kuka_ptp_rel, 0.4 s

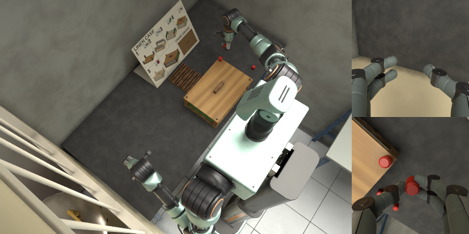R joints 16 43 60 41 -84 26, 452 -587 970, 0 0 -100, 69 -72 1, 10, tips 0 -14 145, 12 14 146, -12 14 146. L joints -15 11 133 12 -95 9, 399 248 1067, 38 -5 -92, -93 -2 -38, 40, tips 0 29 145, 12 -28 147, -12 -28 147. Torso joints 926. Base. Camera 53 354 2368, 24 -29 -93, -80 -60 -2

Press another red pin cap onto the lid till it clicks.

R: PTP_REL {A1 -5.62, A2 -3.81, A3 14.08, A4 -2.79, A5 -4.40, A6 10.09}
R: GRIP(0.0)
L: PTP_REL {A1 -0.01, A2 -0.08, A3 0.03, A4 -0.08, A5 -0.02, A6 -0.06}
L: GRIP(39.7)
